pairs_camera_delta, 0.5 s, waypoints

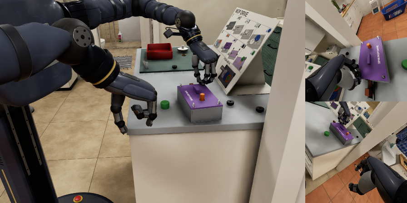R -34 49 528, 4 89 45, 90 -23 36, 27, tips 15 17 124, 15 75 125, 6 43 74, -10 41 66, -21 39 59. L 178 -76 882, 4 89 45, -64 -33 70, 14, tips 14 -32 124, 24 -60 125, 5 -61 125, -10 -40 59, -21 -40 54. Base. Camera 1286, -4 -89 -45

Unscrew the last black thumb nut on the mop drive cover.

R: position x=+0 y=+0 z=+0 rotation rx=+0.0 ry=+0.0 rz=-0.1 grip=-1 thumb thumb_x=+0 thumb_y=+0 thumb_z=+0 index index_x=+0 index_y=+0 index_z=+0 middle middle_x=+0 middle_y=+0 middle_z=+0 little little_x=+0 little_y=-1 little_z=-1 | L: position x=-1 y=+1 z=-1 rotation rx=-1.6 ry=-42.7 rz=-21.7 grip=-14 thumb thumb_x=+3 thumb_y=-18 thumb_z=-7 index index_x=-2 index_y=+11 index_z=-4 middle middle_x=+0 middle_y=+9 middle_z=-4 ring ring_x=-1 ring_y=-2 ring_z=-3 little little_x=+0 little_y=-1 little_z=-3 | base forward=+0 left=+0 turn_left=+0.0
